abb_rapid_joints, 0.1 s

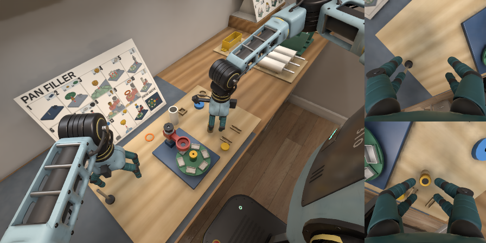R joints 91 38 -112 114 -98 71 -47, 396 -114 67, -1 0 -100, 55 -84 0, 35, tips 19 -26 131, 19 25 131, -19 25 131, -19 -26 131. L joints 76 54 -86 98 -99 85 -79, 487 248 104, 0 0 -100, -55 -83 0, 87, tips 19 51 131, 19 -52 131, -19 -51 131, -19 52 131. Torso joints 713. Base. Camera 204 262 608, 43 -43 -79, -74 -67 -3
T_ROB_R: MoveAbsJ [90.9,38.3,-111.7,113.8,-98.0,70.6,-46.5], vmax, fine, tool0;
T_ROB_R: g_MoveTo 34.8;
T_ROB_R: Set_thumb [18.6,-25.6,131.1];
T_ROB_R: Set_index [18.6,25.4,131.0];
T_ROB_R: Set_middle [-18.6,25.3,131.1];
T_ROB_R: Set_ring [-18.6,-25.6,131.4];
T_ROB_L: MoveAbsJ [76.4,53.6,-85.7,98.4,-99.1,84.8,-78.6], vmax, fine, tool0;
T_ROB_L: g_MoveTo 86.9;
T_ROB_L: Set_thumb [18.6,51.1,131.2];
T_ROB_L: Set_index [18.6,-52.0,131.2];
T_ROB_L: Set_middle [-18.6,-50.9,131.0];
T_ROB_L: Set_ring [-18.6,52.2,131.4];
Set_torso [712.7];
Set_base [0.0,0.0,0.0];

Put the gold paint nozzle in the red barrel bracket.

T_ROB_R: MoveAbsJ [89.9,38.1,-112.3,113.3,-99.2,69.6,-46.4], vmax, fine, tool0;
T_ROB_R: g_MoveTo 25.5;
T_ROB_R: Set_thumb [18.6,-20.6,131.1];
T_ROB_R: Set_index [18.6,20.4,131.0];
T_ROB_R: Set_middle [-18.6,20.3,131.1];
T_ROB_R: Set_ring [-18.6,-19.6,131.4];
T_ROB_L: MoveAbsJ [76.0,53.6,-85.9,98.3,-99.5,84.2,-78.5], vmax, fine, tool0;
T_ROB_L: g_MoveTo 66.0;
T_ROB_L: Set_thumb [18.6,39.0,123.2];
T_ROB_L: Set_index [18.6,-40.4,124.8];
T_ROB_L: Set_middle [-18.6,-38.4,122.0];
T_ROB_L: Set_ring [-18.6,41.6,125.9];
Set_base [0.0,-0.1,0.0];
